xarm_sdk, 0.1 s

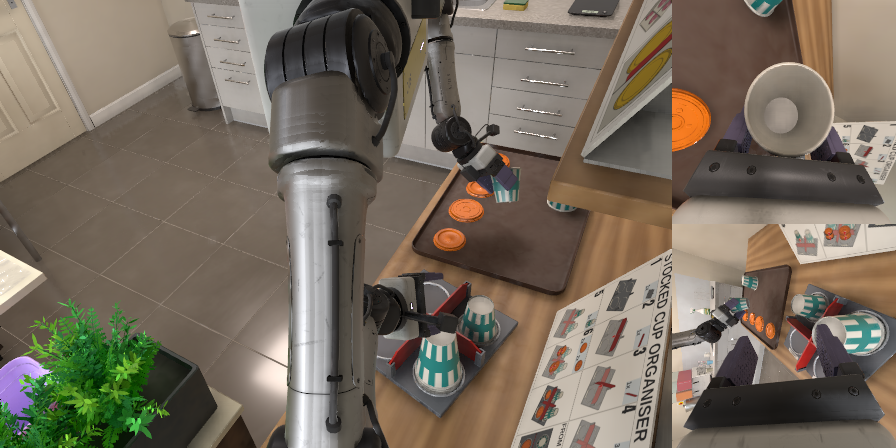R 132 -120 229, 54 67 -51, 18 -68 -71, 74. L 240 349 139, 72 -13 -68, 50 -59 63, 64. Base. Camera 190 -671 896, -27 71 -65, 96 26 -11
right.set_servo_cartesian([132.2, -119.7, 229.3, -125.6, -29.7, -19.6])
right.set_gripper_position(667)
left.set_servo_cartesian([240.0, 349.1, 139.3, 137.1, -21.2, 58.5])
left.set_gripper_position(576)
base.move(0.0, 0.0, 0.0)

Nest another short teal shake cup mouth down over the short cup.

right.set_servo_cartesian([141.5, -94.5, 228.2, -118.7, -23.1, -25.7])
left.set_servo_cartesian([224.5, 310.7, 151.5, 129.3, -14.8, 59.0])
left.set_gripper_position(574)
base.move(0.0, 0.1, 0.0)
